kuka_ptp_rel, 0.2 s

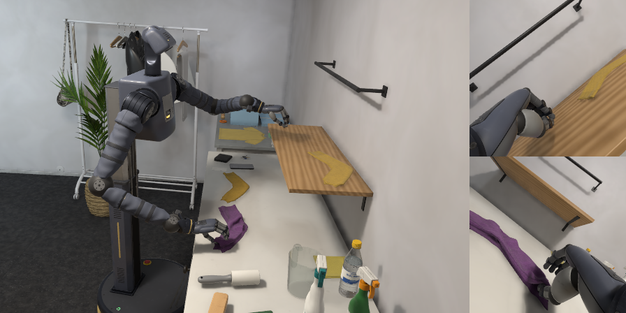R joints -22 29 -7 91 -30 15 51, 437 -290 142, 58 22 -79, 73 28 62, 31, tips 15 24 124, 21 69 125, 4 70 125, -13 70 122, -27 73 109. L joints 42 50 -40 116 12 -58 55, 638 213 518, 60 -2 -80, -80 3 -60, 0, tips 14 -43 124, 22 -52 126, 4 -50 125, -13 -51 122, -27 -53 109. Torso joints 831. Base. Camera 683 -1699 1042, -14 93 -35, 98 17 6

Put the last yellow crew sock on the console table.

R: PTP_REL {A1 -1.24, A2 0.75, A3 -0.04, A4 1.47, A5 0.12, A6 -1.11, A7 0.36}
R: GRIP(37.6)
R: SET_thumb({thumb_x -0.1, thumb_y -2.4, thumb_z 0.0})
R: SET_index({index_x 0.0, index_y 2.6, index_z 0.0})
R: SET_middle({middle_x 0.0, middle_y 2.6, middle_z 0.0})
R: SET_ring({ring_x 0.0, ring_y 2.6, ring_z 0.0})
R: SET_little({little_x 0.0, little_y 2.6, little_z 0.0})
